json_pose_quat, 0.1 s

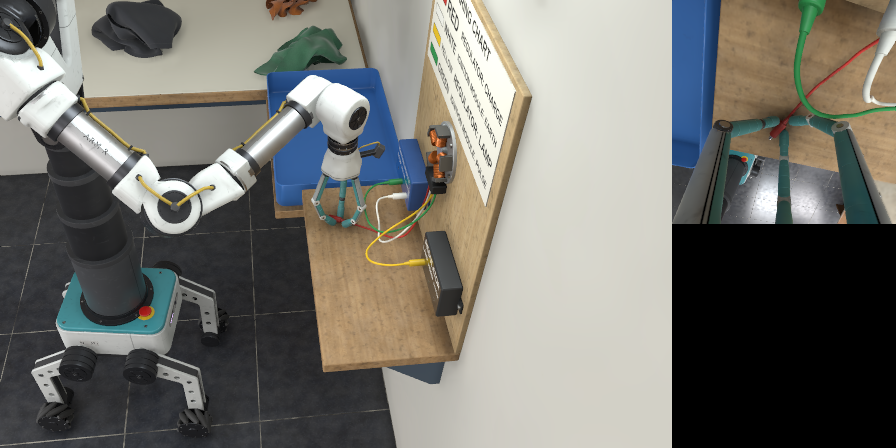R 604 -114 862, 0 0 -100, -12 -99 0, 16, tips 0 -15 200, 12 8 200, -11 7 200. Base. Camera 604 -1173 1944, 0 69 -72, 100 4 3
{"arm": {"position": [0.604, -0.114, 0.862], "rotation": [0.002, 0.998, -0.060, 0.001], "gripper": 0.016, "thumb": [0.000, -0.015, 0.200], "index": [0.012, 0.008, 0.200], "middle": [-0.011, 0.007, 0.200]}, "base": [0.000, 0.000, 0.000]}

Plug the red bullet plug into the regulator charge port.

{"arm": {"position": [0.604, -0.115, 0.859], "rotation": [0.003, 0.998, -0.060, -0.001], "gripper": 0.005, "thumb": [0.000, 0.007, 0.191], "index": [-0.012, -0.007, 0.188], "middle": [0.012, -0.007, 0.188]}}
